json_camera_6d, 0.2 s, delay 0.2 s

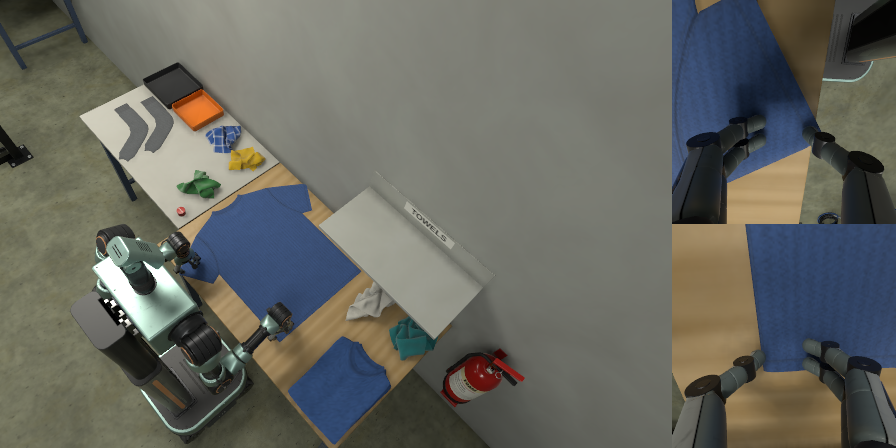R -234 460 1944, -10 50 86, 71 -57 41, 40, tips 0 -29 145, 12 28 147, -12 28 147. L -655 193 2049, -10 50 86, -71 56 -41, 39, tips 0 29 145, 12 -27 146, -12 -27 146. Base. Camera 1944, 10 -50 -86
{"right": {"position": [-0.234, 0.460, 1.944], "rotation": [-0.694, -0.653, 0.304, 0.713, -0.565, 0.414], "gripper": 0.040, "thumb": [0.000, -0.029, 0.145], "index": [0.012, 0.028, 0.147], "middle": [-0.012, 0.028, 0.147]}, "left": {"position": [-0.655, 0.193, 2.049], "rotation": [0.693, 0.656, -0.299, -0.714, 0.565, -0.414], "gripper": 0.039, "thumb": [0.000, 0.029, 0.145], "index": [0.012, -0.027, 0.146], "middle": [-0.012, -0.027, 0.146]}, "base": [0.000, 0.000, 0.000]}

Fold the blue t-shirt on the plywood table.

{"right": {"position": [-0.235, 0.462, 1.947], "rotation": [-0.694, -0.653, 0.304, 0.713, -0.565, 0.415], "gripper": 0.040, "thumb": [0.000, -0.029, 0.145], "index": [0.012, 0.028, 0.146], "middle": [-0.012, 0.028, 0.146]}, "left": {"position": [-0.656, 0.196, 2.053], "rotation": [0.693, 0.656, -0.299, -0.714, 0.565, -0.413], "gripper": 0.040, "thumb": [0.000, 0.029, 0.145], "index": [0.012, -0.028, 0.146], "middle": [-0.012, -0.028, 0.146]}, "base": [0.000, 0.000, 0.000]}
